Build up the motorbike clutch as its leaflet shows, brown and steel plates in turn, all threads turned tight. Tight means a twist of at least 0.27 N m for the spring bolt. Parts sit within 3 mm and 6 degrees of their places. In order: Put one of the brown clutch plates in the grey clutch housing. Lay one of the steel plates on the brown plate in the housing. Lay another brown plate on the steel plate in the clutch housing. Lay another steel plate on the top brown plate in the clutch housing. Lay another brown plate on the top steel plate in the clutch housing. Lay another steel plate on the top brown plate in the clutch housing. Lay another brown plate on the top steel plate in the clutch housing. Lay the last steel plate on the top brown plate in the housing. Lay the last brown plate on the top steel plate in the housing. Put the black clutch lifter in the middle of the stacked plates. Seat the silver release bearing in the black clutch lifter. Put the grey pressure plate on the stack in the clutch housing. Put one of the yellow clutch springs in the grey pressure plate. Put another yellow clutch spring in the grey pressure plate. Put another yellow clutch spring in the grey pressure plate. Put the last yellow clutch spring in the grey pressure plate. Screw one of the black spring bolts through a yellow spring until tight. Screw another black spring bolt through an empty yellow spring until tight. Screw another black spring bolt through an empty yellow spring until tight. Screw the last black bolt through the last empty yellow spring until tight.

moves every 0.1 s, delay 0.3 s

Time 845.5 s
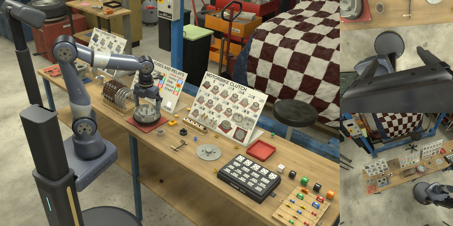C532 R479703574500600499586500448110e399619558

hold
B500503499
B500512495
B500523490
B501534486
B501544482
B501552478
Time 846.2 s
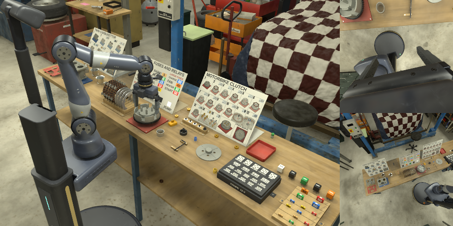C532 R478703574500600499585500448110e398619560

B501558476
B502562474
B502564473
B502563473
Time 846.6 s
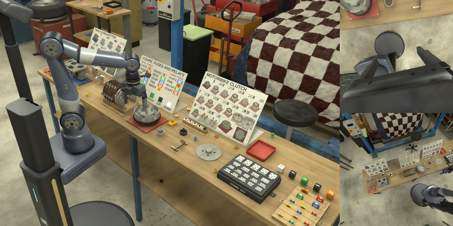C532 R460703581500600499582500443110e383619570

B502562474
B502557476
B501550479
B501543482
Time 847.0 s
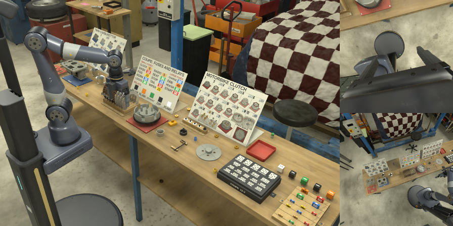C532 R440703592500600499577500436110e361619586

B501534486
B500522490
B500511495
hold
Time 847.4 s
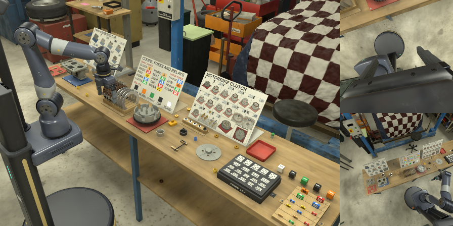C532 R425703601500600499573500431110e345619601

hold
hold
hold
R500501500
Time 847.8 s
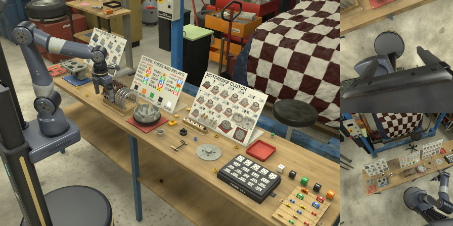C532 R422703602500600499572500430110e341619605

R500506500e500506500
R500512500e500513500
R500514500e500516500
R500511500e500512500
hold
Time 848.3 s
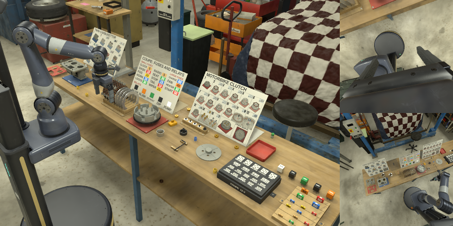C532 R422704603500600499572500430110e341620605

hold
hold
hold
R500504515502500498465
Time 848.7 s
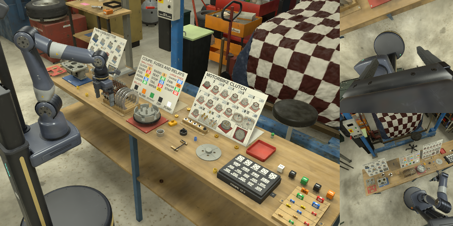C532 R422709603500600499572500430110e341625605

R499509531504500496460
R498513542505500495460
R497515550507500494460
R497515554508500493460
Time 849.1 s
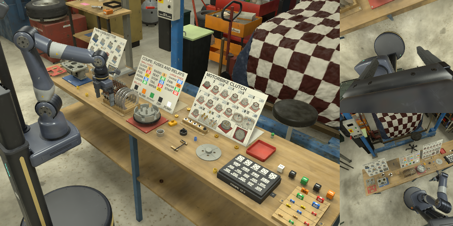C532 R422710605501600500572500430108e341625605

R497514554508500493460
R497514555508500493460
R497514555508500493460
R496513555508500493461
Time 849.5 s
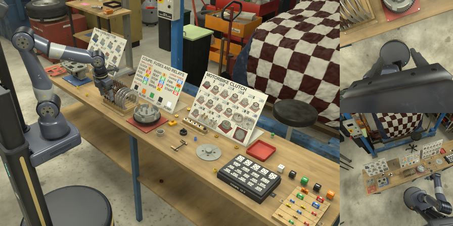C532 R421715623508599508572499431076e339625603

R496513555508500493500
R497514554508500494500
R497513554508500494500
R497513554508500493500
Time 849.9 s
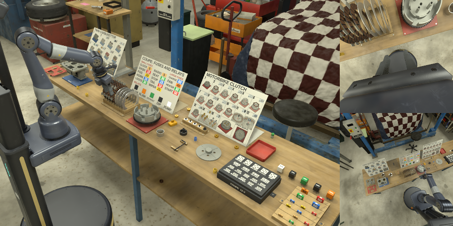C532 R419722650520596519572499430036e343625603

R497513554508500493500
R500514543506500495500
R502514529504500497500
R502509514503500498500
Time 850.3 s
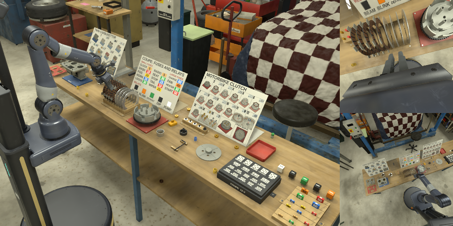C532 R418728674530591529572499430015e351625609

R501502504
hold
hold
hold
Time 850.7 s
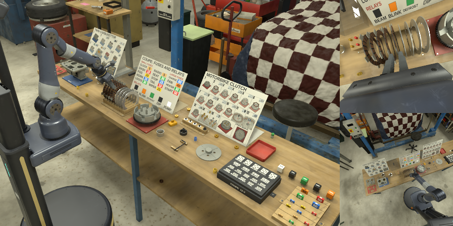C532 R418734688534587534571499430015e358626618

hold
hold
R501500499
hold
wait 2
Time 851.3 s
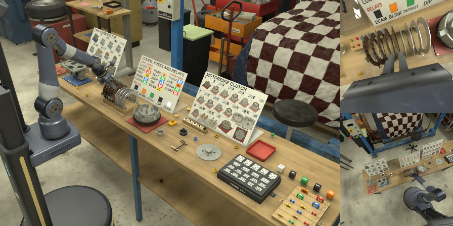C532 R418734688535587535572500430015e358626618

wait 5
R504503501
R508508504500499499500
R508510505
R506509504
R503506501
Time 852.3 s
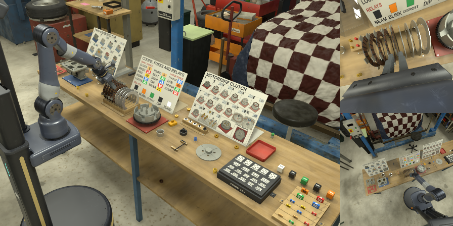C532 R419735689535587535572500430015e358627619

hold
hold
R500499500500500500486
hold
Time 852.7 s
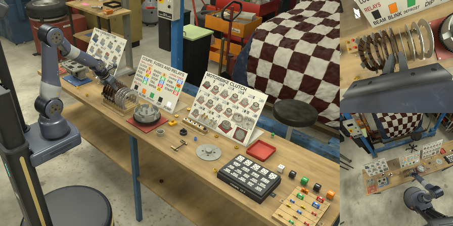C532 R421739690535587536572499431015e362628623

hold
hold
hold
hold
R500485499
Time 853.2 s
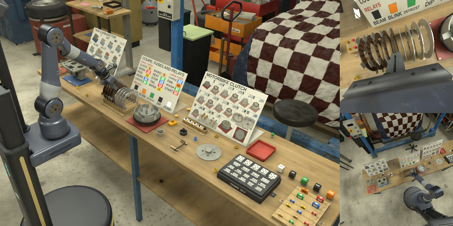C532 R421738690535587536572499431003e362628623

R499469499
R499456499
R499448500
R499446500
R500447499501500500500
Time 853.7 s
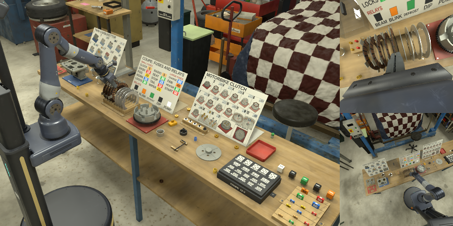C532 R421732690535587535572499431003e359627619

R501448498502500501500
R504452496503501502500
R510469489508503505500
R515489482513504508500
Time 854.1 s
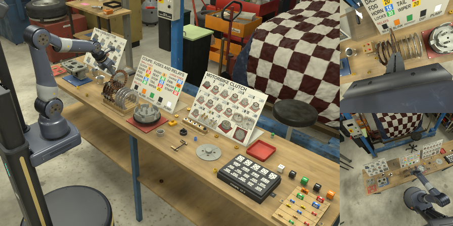C532 R421709690535586536572499431003e350625609

R517504478515505509500
R518511478514506509500
R518514478514506509500
R518514478515505509500
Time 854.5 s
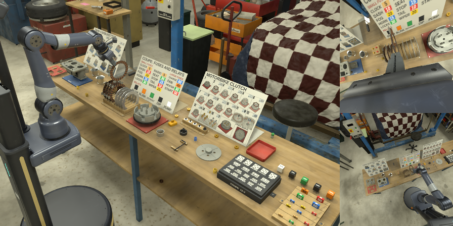C532 R425695685530584545569513429003e346625604

R518514478515506509500
R519514478515506509500
R519513478515505509500
R519513477515505509500
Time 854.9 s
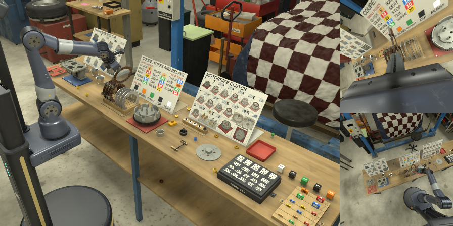C532 R432701676522576561559539430003e348625606

R518512478514506508500
R518513478515506509500
R519513478515505509500
R519513477515505509500
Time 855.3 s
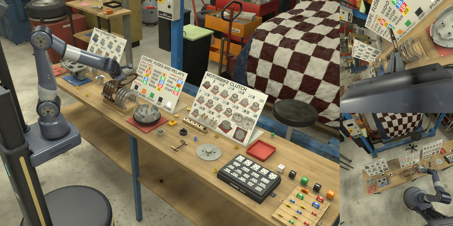C532 R440707666518563575546562437003e359626608

R519512477515505509500
R519512477515506510500
R519513477514505510500
R519513476515505509500
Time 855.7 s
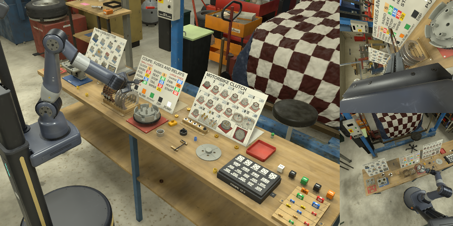C532 R449713656517547587532581450003e375629605

R519512476515505509500
R519513476515506509500
R518519477515505509500
R517527479514505508500
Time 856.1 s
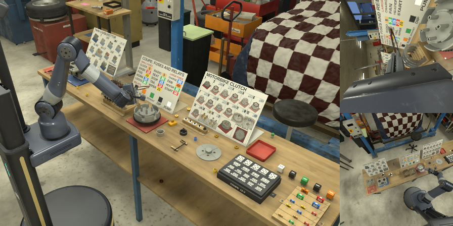C532 R456718647518531593517592466003e392637599

R511538487508503505500
R504546495503501502500
R501544499501501501500
R500534500
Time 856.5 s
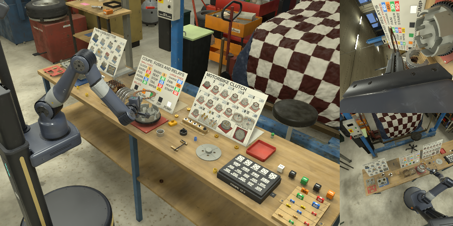C532 R466727636523510597500599490003e408649590

R499519500
hold
hold
hold
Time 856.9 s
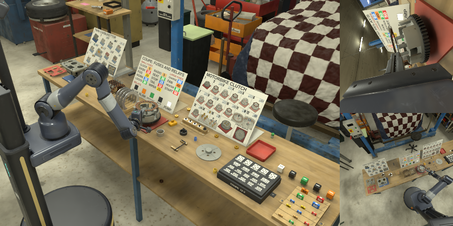C532 R467745634524508597498600493003e419663587

hold
hold
R498499501
hold
hold
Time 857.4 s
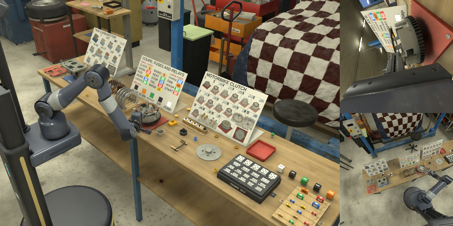C532 R467747634524508597498600492003e420664587

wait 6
R499500501
R500502501
R500504501
R500505501500501499500
R500505501
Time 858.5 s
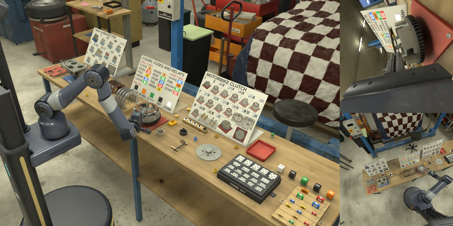C532 R466747635524508597498600492003e420664587

R499505501
R499504500
R499504500
R500505500
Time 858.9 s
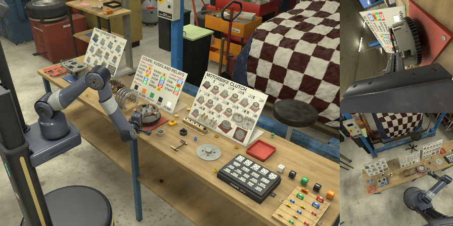C532 R467750635525508596498600492003e421666587

R500505500
R499504500
R499504500
R499505500
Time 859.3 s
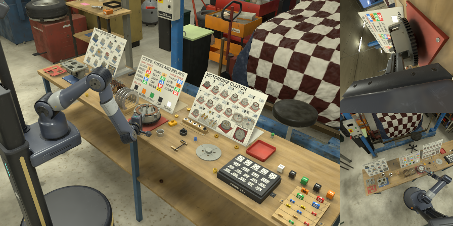C532 R467752635525508596498600492003e422668587

R500505500
R500505500
R499504500
R499504500
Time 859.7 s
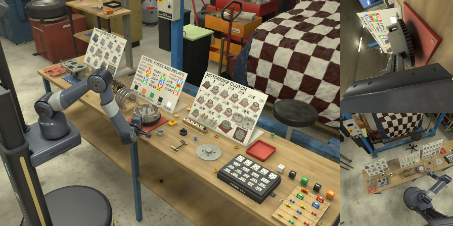C532 R467754635525508596498600492003e423669586

R499505500
R499504500
hold
hold
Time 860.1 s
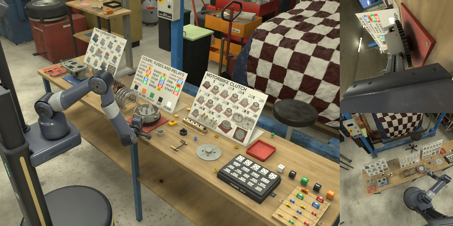C532 R467756635525508596498600492003e424671586

R500499500500500500510
R500499500500500500506
R499501499
R497503492
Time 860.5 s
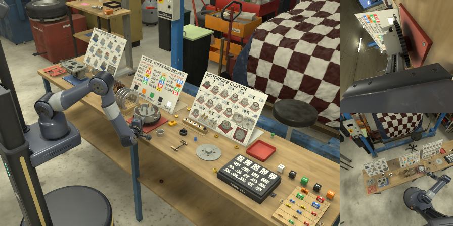C532 R467757635525508596498600492003e425672586

R495499483499500500504
R494487484498500500500
R495472494496500499503
R494474508490499496500
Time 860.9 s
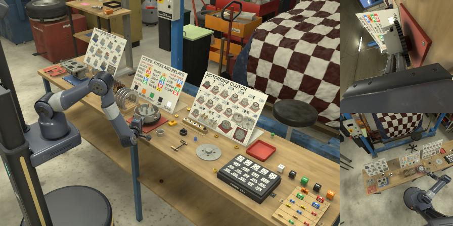C532 R466757633525507597499600493006e425672585

R491484517485498493500
R491490520484498492500
R491493520483497492500
R491494519483496493500
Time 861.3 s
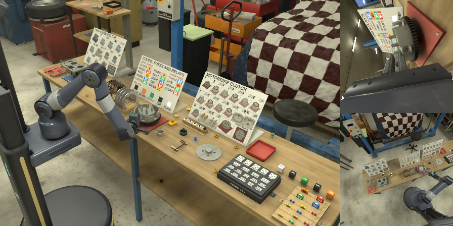C532 R464748632525517595503598482012e418662585

R490494519483495494503
R490494519483494494500
R490494519483493494500
R490494519484492495500
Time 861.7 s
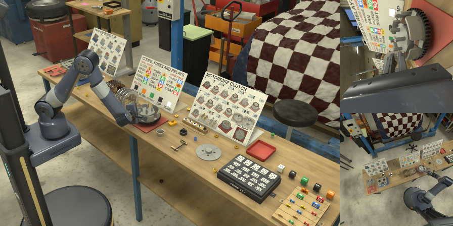C532 R460745640524535591514591461012e408649594

R490494519484492496500
R490493518484492496500
R490493518484492496500
R490494517484491496500
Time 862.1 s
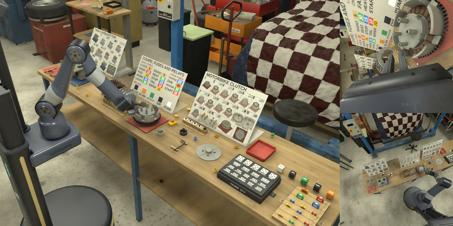C532 R456743649518558580528575440015e398640603

R490494517484491496500
R490493517485491496500
R490493517485491496500
R491493516484491496500
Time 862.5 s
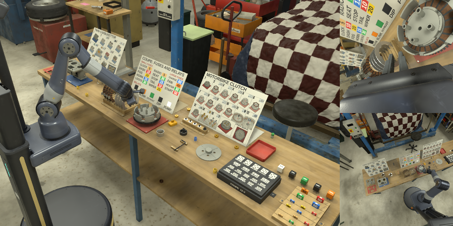C532 R452740657513575565542555428015e388634610

R491493517484491497500
R491492517484491497500
R491493516484491496500
R491493515484491496500
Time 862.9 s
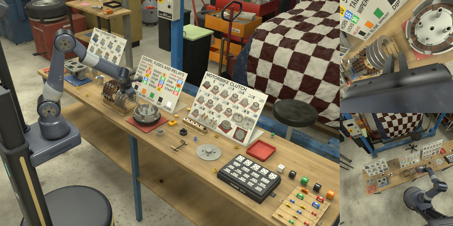C532 R448737665510588547555534424015e380632616

R491494515484492496500
R493498515486492497500
R495504512489493497500
R498504506493496498500
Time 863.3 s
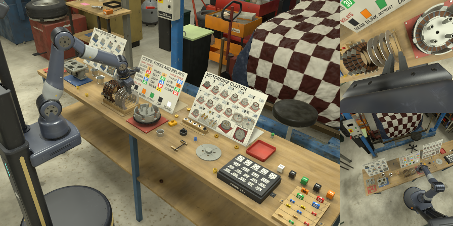C532 R444734672511596525566512426015e376631621

R499501502
hold
hold
hold
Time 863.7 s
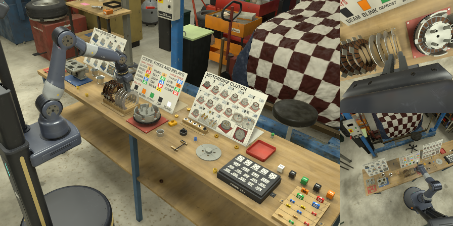C532 R443735676513598512572499431015e376632627

hold
hold
R500500498
hold
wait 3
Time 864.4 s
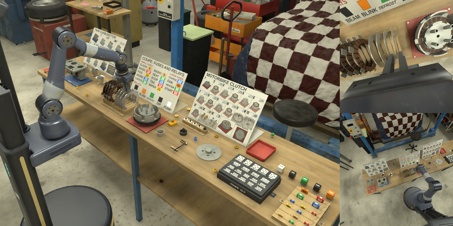C532 R442735676513598512572499431015e376632627

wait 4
R501505499
R501510499499501501500
R501511500
R501509501
R501506500
hold
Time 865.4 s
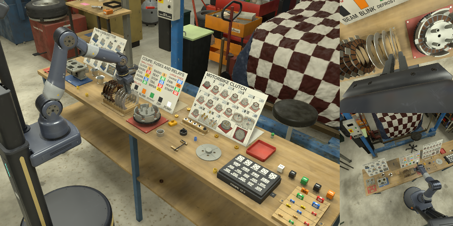C532 R443738676512599511572499430015e378633628

hold
R499499499500500500485
hold
hold
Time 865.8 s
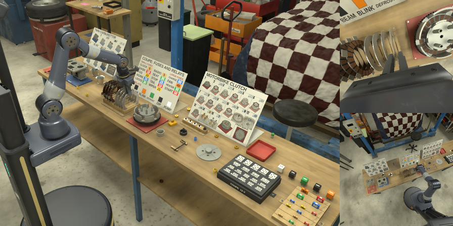C532 R443740676512599511572499430015e379634629

hold
hold
hold
R500485500
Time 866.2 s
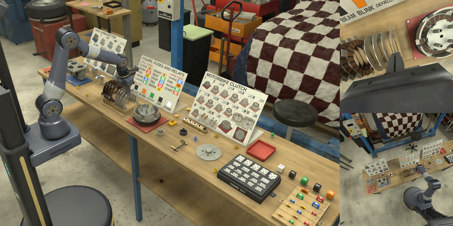C532 R443740676512599511572499430002e379634629

R500469500
R499456500
R500451499501500500500
R502460495506502502500
R505473491511505504500
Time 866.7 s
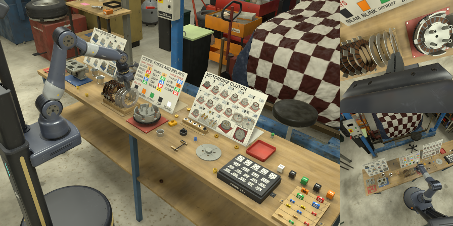C532 R443731676512599511572499430002e377632627

R507489487513507505500
R508501486514507505500
R508507486516508505500
R508509485516508506500
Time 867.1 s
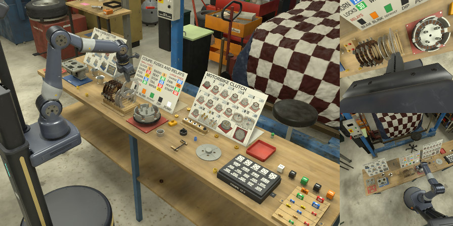C532 R445716674509597521568510427002e371629621

R508510485515508506500
R508510485515508505500
R509510485516508505500
R509509485515507506500
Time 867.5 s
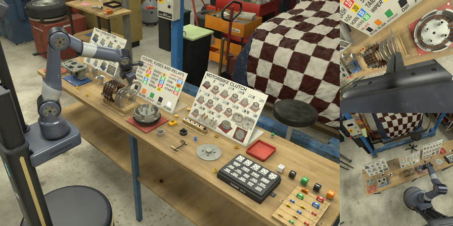C532 R448720668504590543557533425002e373629616

R508510485515507506500
R508509485516508506500
R509509485516508506500
R509509485515508505500
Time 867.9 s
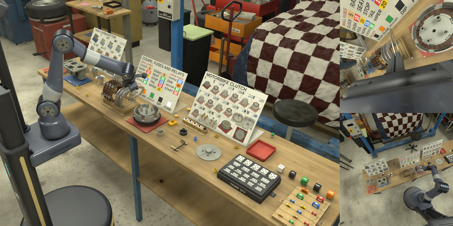C532 R452724662503578563545555429002e380631612

R509509484515508506500
R509508484516508506500
R509508484516507506500
R509509484515507506500
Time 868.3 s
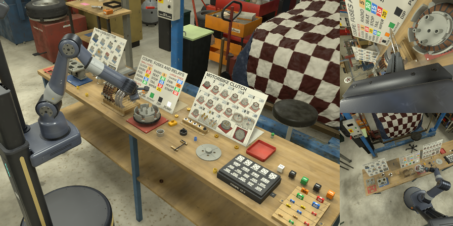C532 R456729655505561579530574440002e389635608

R510509483516508506500
R510508483516508505500
R509508483515508505500
R509509484515508506500
